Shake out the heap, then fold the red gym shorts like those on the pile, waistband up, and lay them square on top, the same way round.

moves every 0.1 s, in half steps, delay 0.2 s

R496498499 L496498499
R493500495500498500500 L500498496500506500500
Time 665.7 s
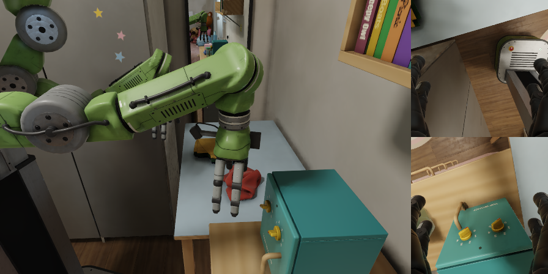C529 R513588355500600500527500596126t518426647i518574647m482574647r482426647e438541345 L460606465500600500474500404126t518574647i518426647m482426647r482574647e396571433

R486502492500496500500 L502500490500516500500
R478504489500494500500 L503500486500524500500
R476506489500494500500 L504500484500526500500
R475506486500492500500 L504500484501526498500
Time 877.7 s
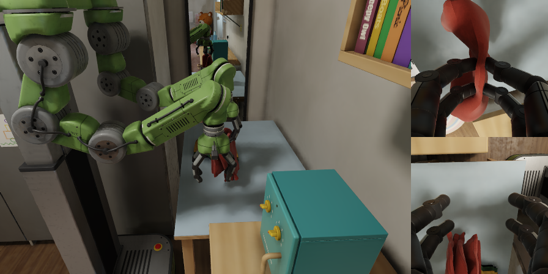C529 R504617402499600500400499497070t518457647i518543647m482543647r482457647e433581395 L520613456510599496594490469003t519510644i518492644m482491645r482509644e445578481

L492496519498530504500
L492496519498532504500
L494496519496532502500
L494498519496532502500
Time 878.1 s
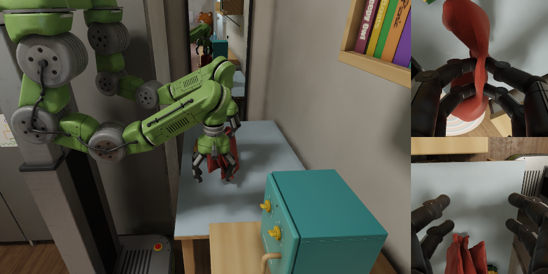C529 R504617402499600500400499497070t518457647i518543647m482543647r482457647e433581395 L519612459507600493586491450002t519510644i518492644m482491645r482509644e444576483

L494498519496532500500
L492498519496532500500
L492498519494532497500
L492498519494532497500
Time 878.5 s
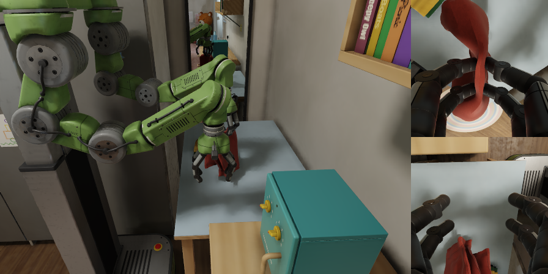C529 R504617402499600500400499497070t518457647i518543647m482543647r482457647e433581395 L518612463505599489572489432002t519510644i518492644m482491645r482509644e443575485

L494498519494532497500
L492498519494532497500r500461471
L494498519492530497500
L492500517492530497500
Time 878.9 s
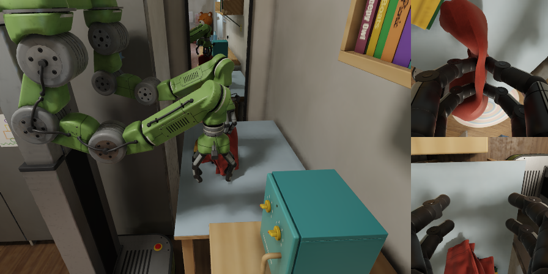C529 R504617402499600500400499497070t518457647i518543647m482543647r482457647e433581395 L517612467503599483555484418002t519510644i518492644m482491645r482508644e442574488

L494498517493528495500
L494498517493528495500
L494500517493526495500
L494500515493526495500
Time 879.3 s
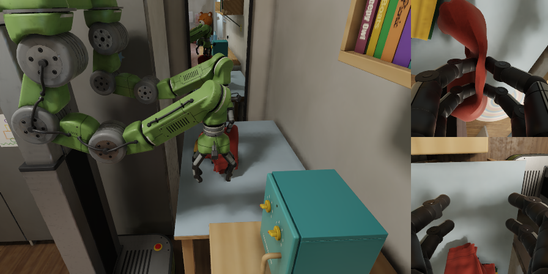C529 R504616402499600500400499497070t518457647i518543647m482543647r482457647e433581395 L516612470502597477537478410002t519511644i518492644m482491645r482508644e441574490

L494500513493524495500
L494500513493522495500
L494500513493522493500
L495500511493520493500
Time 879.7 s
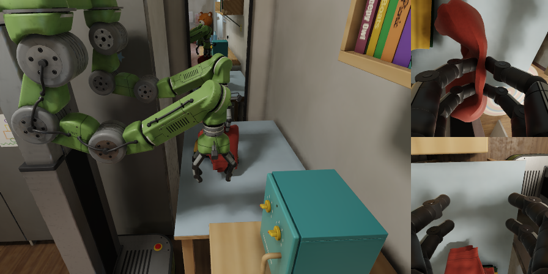C529 R504617402499600500400499497070t518457647i518543647m482543647r482457647e433581395 L515613473501596472521472406002t519511644i518492643m482491645r482508644e440573492

L495500511495518493500
L495498509495516495500
L495498509495514495500
L497498506496510496500
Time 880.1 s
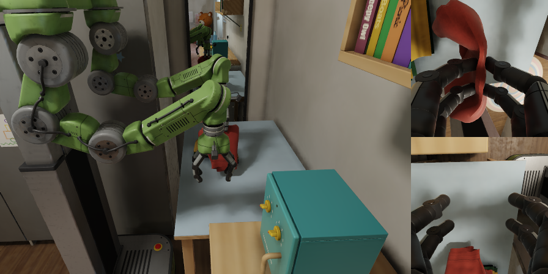C529 R504616402499600500400499497070t518457647i518543647m482543647r482457647e433581395 L514613475501595468507468406002t519511644i518492643m482491645r482508644e439573493

L498500502
hold
hold
hold
